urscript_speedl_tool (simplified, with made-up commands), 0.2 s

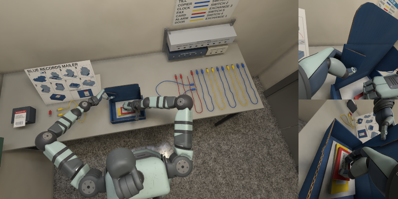R -149 1182 368, -2 100 1, -94 -2 34, 30, tips 13 18 104, 18 61 105, 3 61 105, -11 61 102. L -244 1074 440, 88 46 5, 6 0 -100, 9, tips 14 -24 104, 17 -45 105, 3 -45 104, -10 -46 101. Base. Camera 2084, 0 94 35, 100 0 0

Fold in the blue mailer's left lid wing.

right: speedl(in_tool([0.000, 0.000, 0.000, 0.00, 0.00, 0.00]), a=5)
right: rq_move(208)
right: set_thumb([0.000, 0.000, 0.000])
right: set_index([0.000, 0.000, 0.000])
right: set_middle([0.000, 0.000, 0.000])
right: set_ring([0.000, 0.000, 0.000])
left: speedl(in_tool([-0.019, 0.006, -0.037, 0.00, 0.00, 0.00]), a=5)
left: rq_move(225)
left: set_thumb([-0.002, 0.006, -0.004])
left: set_index([-0.001, -0.011, -0.002])
left: set_middle([0.000, -0.007, -0.001])
left: set_ring([0.000, -0.006, 0.000])
set_base([0.000, 0.000, 0.00])
